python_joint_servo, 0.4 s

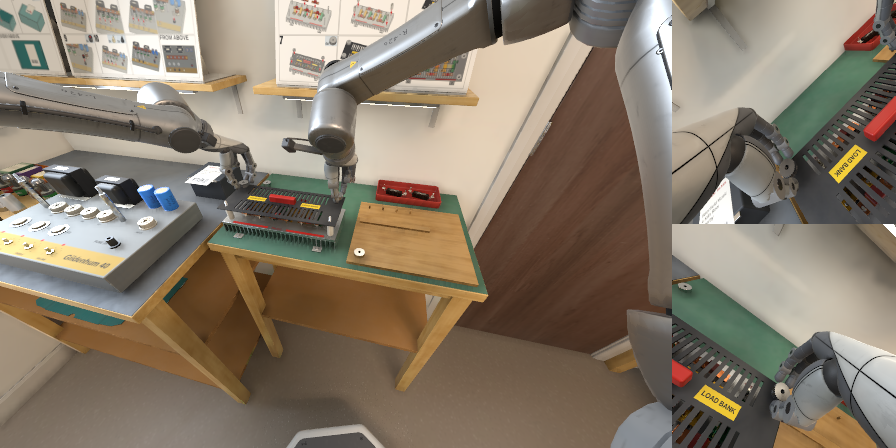R joints 128 40 -119 95 -88 59 -85, 632 -51 99, 0 0 -100, 95 -31 0, 25, tips 15 31 134, 26 72 135, 7 73 135, -11 45 61. L joints 115 65 -116 104 97 -32 30, 717 211 100, -1 0 -100, -86 51 1, 27, tips 15 -30 134, 26 -73 136, 6 -73 135, -11 -45 62. Torso joints 564. Base. Head -5 41. Camera 140 -6 421, 75 -6 -65, -8 -100 0
right.servo_j([2.239, 0.697, -2.072, 1.660, -1.539, 1.037, -1.475])
right.gripper.move(0.025)
right.move_thumb(0.015, 0.031, 0.134)
right.move_index(0.026, 0.072, 0.135)
right.move_middle(0.007, 0.073, 0.135)
right.move_ring(-0.011, 0.045, 0.061)
left.servo_j([2.005, 1.130, -2.031, 1.813, 1.693, -0.557, 0.525])
left.gripper.move(0.027)
left.move_thumb(0.015, -0.030, 0.134)
left.move_index(0.026, -0.073, 0.136)
left.move_middle(0.006, -0.073, 0.135)
left.move_ring(-0.011, -0.045, 0.062)
torso.move(0.564)
base.move(0.000, 0.000, 0.000)
head.move(-0.082, 0.708)

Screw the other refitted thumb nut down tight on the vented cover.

right.servo_j([2.062, 0.928, -1.936, 1.707, -1.492, 0.689, -2.339])
right.gripper.move(0.021)
right.move_thumb(0.015, 0.033, 0.135)
right.move_index(0.026, 0.068, 0.136)
right.move_middle(0.007, 0.069, 0.136)
right.move_ring(-0.011, 0.044, 0.071)
left.servo_j([2.056, 1.029, -2.098, 1.908, 1.255, -0.932, 1.646])
left.gripper.move(0.020)
left.move_thumb(0.016, -0.033, 0.134)
left.move_index(0.025, -0.067, 0.136)
left.move_middle(0.006, -0.068, 0.135)
left.move_ring(-0.011, -0.043, 0.071)
